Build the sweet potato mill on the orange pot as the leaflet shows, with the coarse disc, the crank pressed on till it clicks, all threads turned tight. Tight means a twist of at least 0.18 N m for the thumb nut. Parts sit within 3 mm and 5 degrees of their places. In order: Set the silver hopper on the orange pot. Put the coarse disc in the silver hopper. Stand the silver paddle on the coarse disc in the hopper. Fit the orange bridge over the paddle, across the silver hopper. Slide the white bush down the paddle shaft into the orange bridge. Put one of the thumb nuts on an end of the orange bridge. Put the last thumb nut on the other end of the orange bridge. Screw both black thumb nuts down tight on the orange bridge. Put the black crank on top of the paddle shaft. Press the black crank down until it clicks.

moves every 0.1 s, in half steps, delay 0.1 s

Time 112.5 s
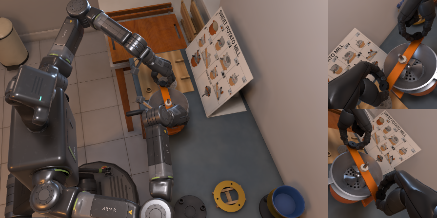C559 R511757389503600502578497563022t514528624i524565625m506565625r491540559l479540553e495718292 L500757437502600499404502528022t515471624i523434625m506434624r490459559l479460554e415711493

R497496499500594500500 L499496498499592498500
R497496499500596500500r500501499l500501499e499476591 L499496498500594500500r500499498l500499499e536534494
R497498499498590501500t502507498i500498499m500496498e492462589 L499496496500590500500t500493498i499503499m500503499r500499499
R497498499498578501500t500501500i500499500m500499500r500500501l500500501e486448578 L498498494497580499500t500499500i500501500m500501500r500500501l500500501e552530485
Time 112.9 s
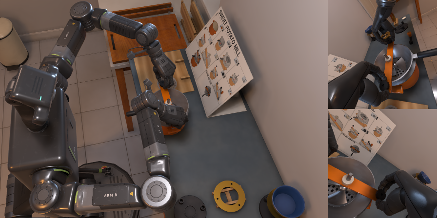C559 R511757389503600501600497505022t514528624i524565625m506565625r490541557l478541552e496714306 L500757437501600498438502578022t515471624i524434625m506435624r490458557l478459552e417716494

R497496499498558501500t500499500i500501500m500501500r500499501l500499501e483450556 L498496494499558498500t500501500i500499500m500499500r500501501l500501501
R497496497498532501500t500498500i500502500m500501500 L496498495500532500500t499501500i500498500m500498500
Rt501498500i500503500m500502500 Lt499501500i500497500m500497500
Rt501497500i500503500m500502500 Lt499501500
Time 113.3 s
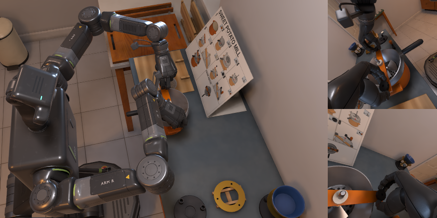C559 R511757389503600499596497472026t513526624i524567625m506567626r490540558l478540553e494706317 L500757437500600497468503595026t515474624i524433625m506433625r490459558l478460553e425721491

hold
Rm500502499r500500502l501499502 L499498498t500501499
Rt501500500l501498503
R499500498t501500500m500501500r500501504l501498503
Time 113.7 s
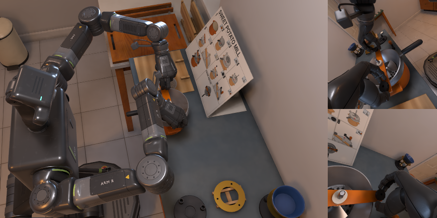C559 R511757389503600499596497471030t514524624i524569625m506569625r490540559l478540554e494706318 L500757437500600497468503595029t515475624i524431625m506432625r490459558l478460553e425721491

R501500497r500500504l501499503 Lr500500502l501500502
Rr500500502 Lt500501501i500499500m500499500r500501504
Rr500500502 Ll501502503
Rr500500502l500500501 Lr500502503l501502503
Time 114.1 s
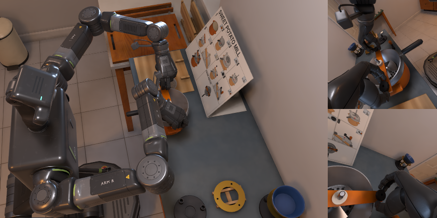C559 R512757389503600499596497472031t515524624i524569625m507570625r490540563l479538557e494706318 L500757437500600497468503595030t515476624i524431625m506431625r490459560l479460554e425721491

Lm500499501r500500502
R499498496502498499500r500500502l500500501 L497498499500496500500r500500502l500500502
R499496496502478499500l500501501 L499498498499478498500r500500502
R497496497502454499500 L499498498499456498500r500500502l500500501
R496496495499430498500l500501501e506502435 L497498497501432497500l500500501
